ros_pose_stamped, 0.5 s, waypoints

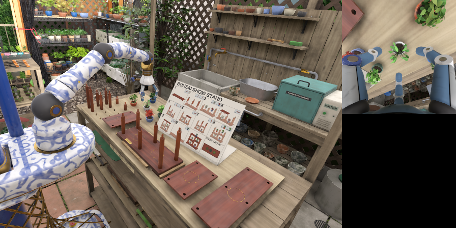R 648 176 117, 1 -1 -100, 92 39 1, 84, tips 0 -50 146, 43 25 146, -43 25 146. Base. Camera -54 -847 640, 60 66 -46, 77 -64 8
pose: {position: {x: 0.6477, y: 0.1764, z: 0.1171}, orientation: {x: 0.553, y: 0.833, z: -0.002, w: 0.010}}
gripper: {position: 0.0837}
thumb: {thumb_x: 0.0000, thumb_y: -0.0500, thumb_z: 0.1464}
index: {index_x: 0.0431, index_y: 0.0248, index_z: 0.1465}
middle: {middle_x: -0.0433, middle_y: 0.0247, middle_z: 0.1463}
base: {forward: 0.0000, left: 0.0000, turn_left: 0.000}

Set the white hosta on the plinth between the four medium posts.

pose: {position: {x: 0.6471, y: 0.1776, z: 0.0561}, orientation: {x: 0.553, y: 0.833, z: -0.002, w: 0.009}}
gripper: {position: 0.0661}
thumb: {thumb_x: 0.0000, thumb_y: -0.0391, thumb_z: 0.1464}
index: {index_x: 0.0339, index_y: 0.0195, index_z: 0.1465}
middle: {middle_x: -0.0337, middle_y: 0.0193, middle_z: 0.1464}
base: {forward: 0.0000, left: -0.0001, turn_left: 0.000}
